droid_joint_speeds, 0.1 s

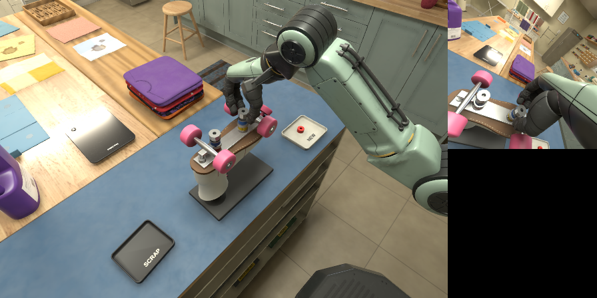R joints -18 14 116 -16 -95 21, 604 130 265, 0 1 -100, 99 -17 0, 32, tips 19 30 149, 31 81 150, 8 81 150, -13 49 80. Torso joints 840. Camera 269 484 704, 49 -42 -76, -68 -74 -3

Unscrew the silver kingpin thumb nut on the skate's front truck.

[-0.37, 0.25, -0.38, -0.99, -0.55, 1.47, 0.72, 0.000, 0.000, 0.000, 0.000, 0.000, 0.000, 0.000, 0.000, 0.000, 0.000, 0.000, 0.000, 0.000]
